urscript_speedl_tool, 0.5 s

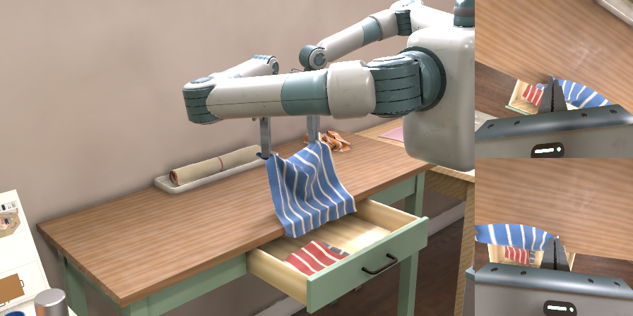R 221 573 1727, 0 100 0, 78 0 63, 3. L 63 573 1599, 0 100 0, 28 0 96, 2. Base. Camera 1622, -1 34 94, 100 4 0

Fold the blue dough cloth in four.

speedl(in_tool([0.106, 0.000, 0.105, 0.00, 0.00, 0.00]), a=5) # right
rq_move(245) # right
speedl(in_tool([0.086, 0.061, 0.108, 0.00, 0.00, 0.00]), a=5) # left
rq_move(253) # left
set_base([0.000, 0.000, 0.000])
